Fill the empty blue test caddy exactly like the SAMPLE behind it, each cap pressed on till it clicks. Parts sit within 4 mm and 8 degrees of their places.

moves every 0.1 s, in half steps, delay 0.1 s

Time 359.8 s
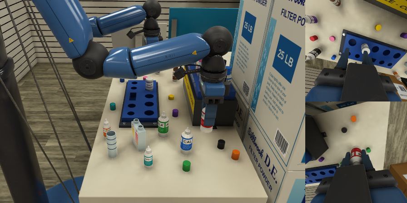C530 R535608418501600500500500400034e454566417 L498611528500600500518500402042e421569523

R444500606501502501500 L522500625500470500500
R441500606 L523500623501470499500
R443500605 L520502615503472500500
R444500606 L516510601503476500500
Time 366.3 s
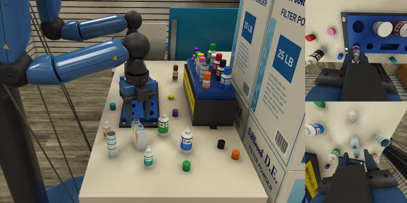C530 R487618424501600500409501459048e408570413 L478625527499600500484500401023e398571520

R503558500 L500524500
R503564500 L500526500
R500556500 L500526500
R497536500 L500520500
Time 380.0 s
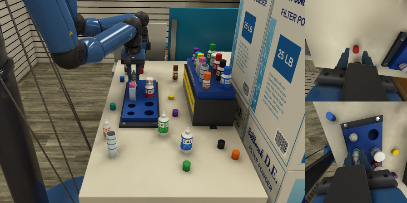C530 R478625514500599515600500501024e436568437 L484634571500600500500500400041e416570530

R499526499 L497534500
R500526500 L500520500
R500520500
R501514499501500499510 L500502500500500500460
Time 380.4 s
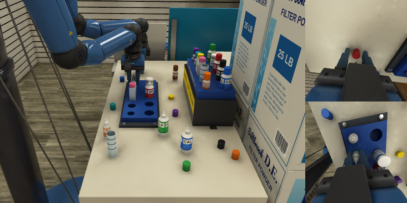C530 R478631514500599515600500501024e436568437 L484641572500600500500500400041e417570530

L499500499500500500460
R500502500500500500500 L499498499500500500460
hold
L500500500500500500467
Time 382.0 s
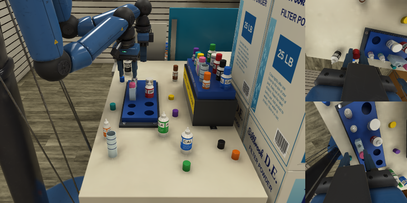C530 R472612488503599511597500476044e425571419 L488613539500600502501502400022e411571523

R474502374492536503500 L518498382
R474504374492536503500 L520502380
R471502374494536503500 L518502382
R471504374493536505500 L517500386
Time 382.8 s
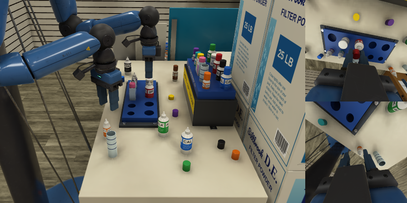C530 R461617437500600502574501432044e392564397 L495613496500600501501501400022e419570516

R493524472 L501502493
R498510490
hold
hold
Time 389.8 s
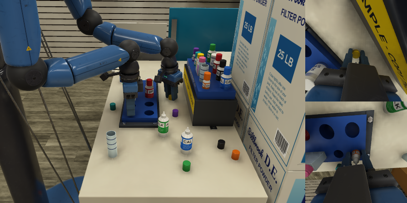C530 R478633461500600500513500401034e417571410 L519641503511599511571500429024e437564513

R500452500 L497488500
R500430500 L499474499
R501430499 L500446500
R508446491500500500520 L497420500500498500500
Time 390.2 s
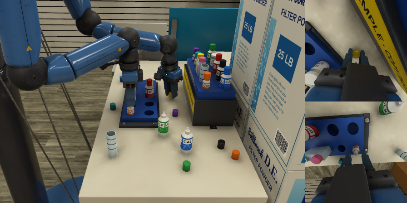C530 R478621461500600500513500401034e417571410 L519637503511599511571500429024e436564513

R526468475500502500500 L483406498500496500500
R547488457500504500500 L466406496500494500500
R566496439500506500500 L435422495501488501500
R580500424499506499500 L403446491500482503500
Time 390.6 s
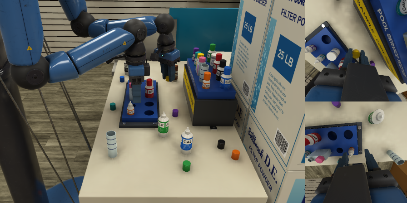C530 R488615452500600501510501401054e419571413 L511615503511599511575499433024e427567514

R585500418499506499500 L383472489500478503500
R588500418499506499500 L379492490501478501500
R588498418499506499500 L392506491500480500500
R588498418497508500500 L413512491499482501500
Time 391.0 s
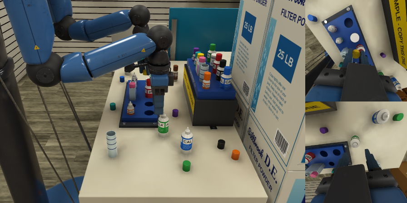C530 R507615434500600501506501400054e430571417 L486611500509599513584499446024e407571519

R583500421497508500500 L446516494500488503500
R576502428499506499500 L473520497
R558500448
R538500467499502499500 L497504500
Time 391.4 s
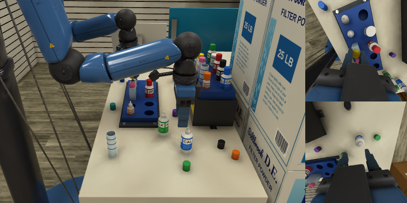C530 R523615419500600501501501400054e444569416 L478615500507599514587500450024e401571521

R518500484
hold
hold
hold
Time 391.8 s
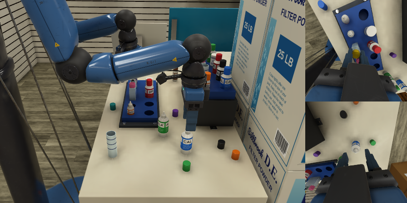C530 R525615417500600500501500400054e446568415 L478615500508599514587500450024e401571521

R500500500
hold
hold
hold
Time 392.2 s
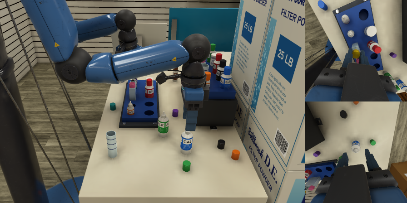C530 R525615416500600500501500400054e446568415 L478615500507599514587500450024e401571521

R499508501 L501506499
R497520500 L503514497
R497544500 L500518497
R500564500 L500520500
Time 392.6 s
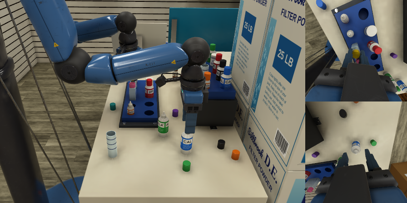C530 R525621417500600500501500400054e445569415 L478617499507599514587500450024e401571521

R500568500 L500526500
R500560500 L500528500
R500540500 L500520500499500499500
R501520501 L500514500
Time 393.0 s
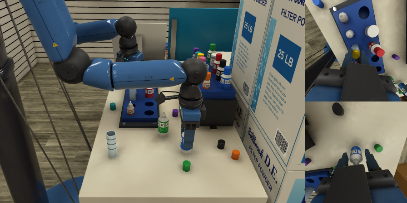C530 R524634417500600500501500400054e445569415 L478621499508599514587500450024e400571521

L500498500
R503502500 L499482499
L501480499
hold
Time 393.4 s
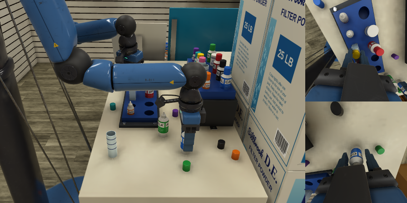C530 R525635417500600500501500400054e445569415 L478619499508599513587500450024e400571521

hold
L499498499
hold
hold
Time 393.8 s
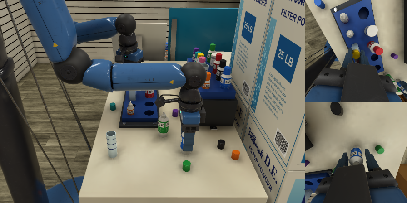C530 R525635417500600500501500400054e445569415 L478618499508599513587500450024e400571521

hold
R500500500500500500460 L500506500
R500500500500500500460 L499512499500500500510
R500498500500500500460 L499510499500500500509
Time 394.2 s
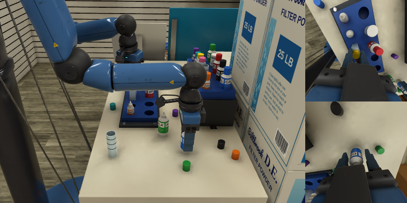C530 R525635417500600500501500400054e445569415 L478620499508599514587500450024e400571521

hold
R500500500500500500460
R500500500500500500490 L500496500
R500492500500500500490 L500488500
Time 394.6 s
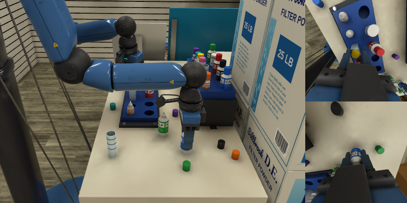C530 R525634417500600500501500400034e445569415 L478620499508599513587500450033e400571521

R500478500500500500490 L499478501
R499450501 L499472504500502500500
R496422504 L498474509499508501509
R485408519500494500500 L493484523499524501500
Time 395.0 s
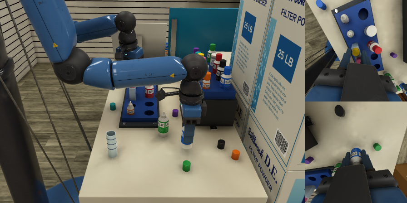C530 R525624417500600500501500400034e444569415 L478615500508599513585500448033e400571521

R472410540500488500500 L485496540497540503500
R456430566501482501500 L479500556496554504500
R443452586500478503500 L475500566496566504500
R437476599499474501500 L474500571496570504500
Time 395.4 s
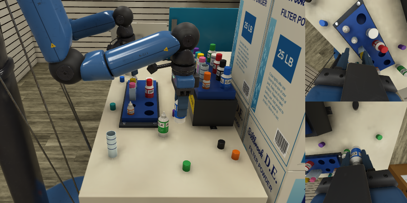C530 R516608430501600500514500401034e439570418 L474614512509599506558500419042e391571522

R434494602501472501500 L474500571497570506500
R434508602501472501500 L474500571499572507500
R437522597501474501500 L472502572499572507500
R446544583501478501500 L472508572500572508500
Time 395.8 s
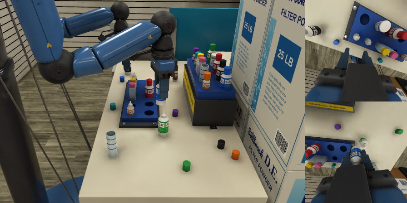C530 R502609453500600499534499406034e432571419 L468614528506600499507499400042e386570519

R459560566501482501500 L474518571503572508500
R474558541503488500500 L478540566503564506500
R485546519 L480560558503554506500
R493528507 L485564538504538504500
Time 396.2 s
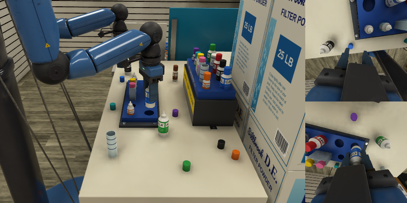C530 R496621462500600500542500409034e429571419 L462623542501600498460499408042e387570515

R499512501500500500500 L492556520503522503500
L496538510501510501500
R500500500 L499518504
hold
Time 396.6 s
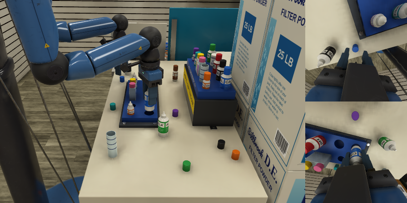C530 R495623463500600500542500409034e429571419 L461631545499600499451499413042e388570515

hold
hold
R499512501 L501508501501500499500
R497522500 L501520501
R497526500 L499534501
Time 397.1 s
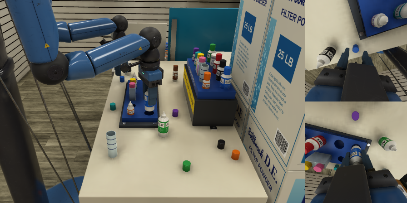C530 R495625463500600500542500409034e428571419 L461633545500600500451500413042e388570515

R499526499 L500540503
R500526500 L500532503
R500526500 L500518500501500499500
R500520500 L500508500
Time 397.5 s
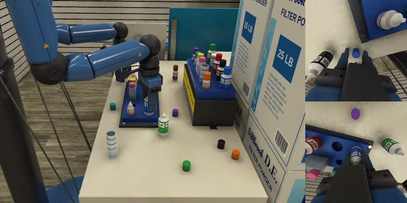C530 R495631463500600500542500409034e428571419 L462641546500600500451500413042e388570515

R500512500500500500510 L500502500500500500460
R500506500500500500509 L500498500500500500460
L499498499500500500460
L500500500500500500460
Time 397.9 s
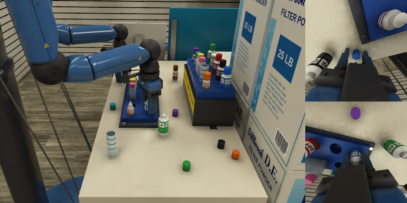C530 R495633463500600500542500409034e428571419 L462641546501600500451501413040e388570515

hold
hold
R500498500 L500498500
R500488500 L500490500
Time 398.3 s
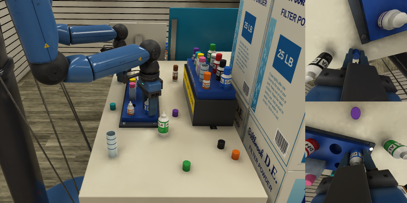C530 R495633463500600500542500409043e428571419 L462641546500600500451501413022e388570515

R499474499 L499476499
R499446499 L501448493
R500420500 L506422484500498500500
R506414497 L516410458500492500500
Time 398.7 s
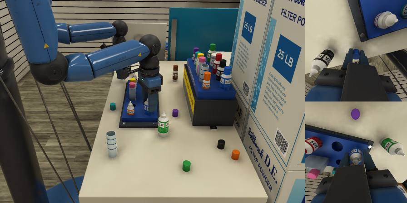C530 R495624463500600500542500409043e428571419 L462632545501600501451501413022e387570515

R514426491500504500500 L526410432499486501500
R537452471501512499500 L538428408499484501500
R563478452500518497500 L544452392499482501500
R585494436501522496500 L548476384499480501500
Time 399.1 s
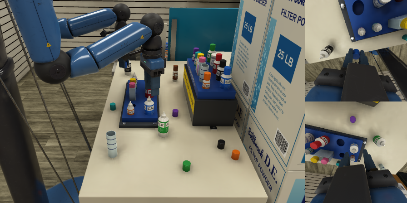C530 R501611458502600501536500407043e433571420 L468615528501600501460501408022e391571520

R598498427503528494500 L550492383497478500500
R602500423501530493500 L547500383497478500500
R601500421498530493500 L547500383499480499500
R601500421498530493500 L547500383499480499500
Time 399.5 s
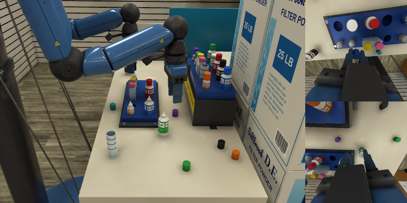C530 R522611442506600502516501401043e445568421 L479613503500600501475501403022e405571520

R601506421500528492500 L545500385497478500500
R601528421500528492500 L545500385497478500500
R601552421498530493500 L546500387499480499500
R596566427498528493500 L538500405499484499500
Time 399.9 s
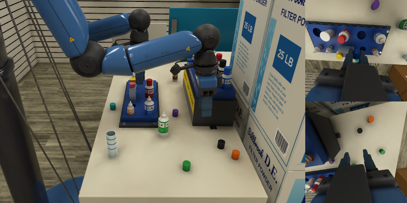C530 R542613427510599500497500400043e457565419 L487613481500600501489501401022e416570513

R586572435498524493500 L529500426497486500500
R565560449498520493500 L519500452
R545540465500514494500 L509498476500496500500
R525522482500508497500 L502498491
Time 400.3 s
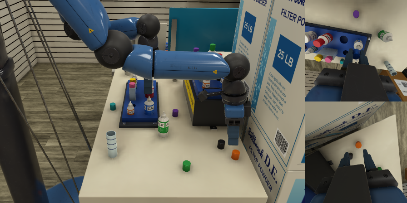C530 R562629411513599497477500403043e476554414 L495614463500600501499501400022e427566504

R508508497
R500502500499500499500
hold
hold
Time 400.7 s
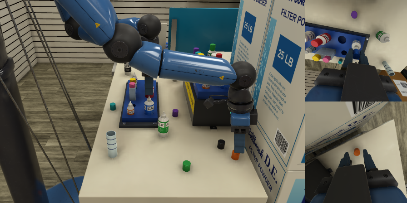C530 R564631410514599496475500403043e478553414 L495613463500600501500501400022e427566504

hold
hold
R499508501 L500514500
R497518503 L501528499
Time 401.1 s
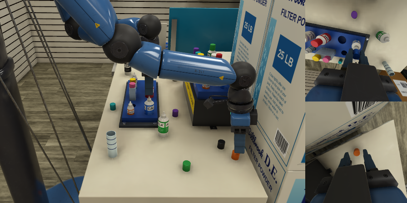C530 R564632410514599496475500403043e478553414 L495615463500600501500501400022e427566504

R496532502 L501530499
R497540500 L500526500
R499532499 L499530501
R500518500 L500534500
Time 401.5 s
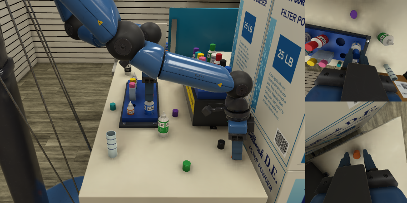C530 R563639410514599496475500403043e481551414 L495621463500600501500501400022e427566504

R500508500 L500524500
L497516500
L497500500
L499484501
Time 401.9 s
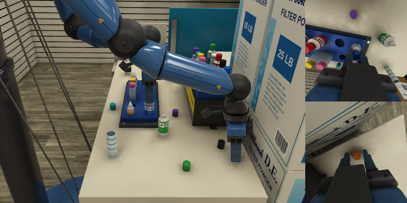C530 R563640410515599496475500403043e481550414 L495622463501600501500501400022e427566504

L500482500
R500498500
hold
hold
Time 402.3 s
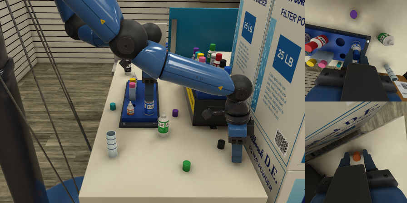C530 R563640410514599496475500403043e482550414 L495620463500600501500501400022e427566504

hold
L500498500
hold
hold
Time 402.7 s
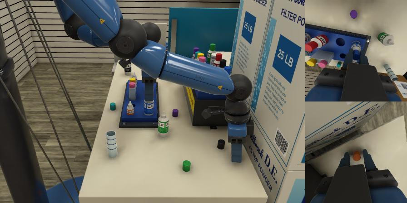C530 R563640410514599496475500403043e481550414 L495619463500600501500501400022e427566504

hold
hold
hold
hold
hold
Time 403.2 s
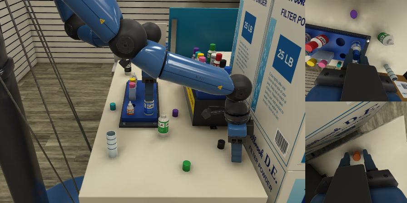C530 R563640410514599496475500403043e481550414 L495619463500600501500501400022e427566504

R499498499501500499460 L499506499
R497498500501500499460 L499512499500500500510
R499500501500500500460 L499508501500500500509
L499502501
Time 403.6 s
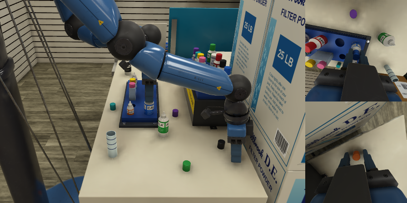C530 R563640410515599497475501403043e480551414 L495621462500600501500501400022e427566504

hold
R500498500500500500471 L500498500
R499490499 L500488500
R497478500 L497472500
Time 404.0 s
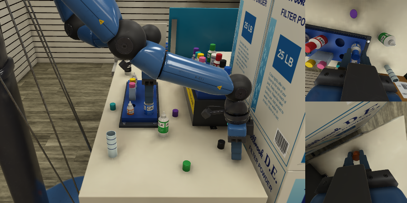C530 R563639410515599497475500403022e480551414 L495620463500600501500501400031e427566504

R489452506 L492448503
R474428514500498500500 L482432508500500500511
R452420526500494500500 L458444519
R434420537500492500500 L436468531
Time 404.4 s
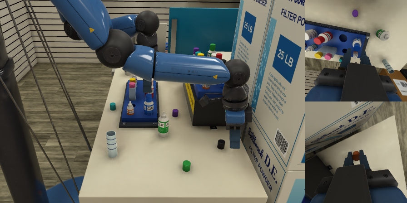C530 R559628412515599497476501403022e473556414 L492609464501600500500500400031e426566505

R417430546499492501500 L416500542
R402446554499490501500 L398536550
R395468559499488501500 L393566552
R395486559501488501500 L402584549
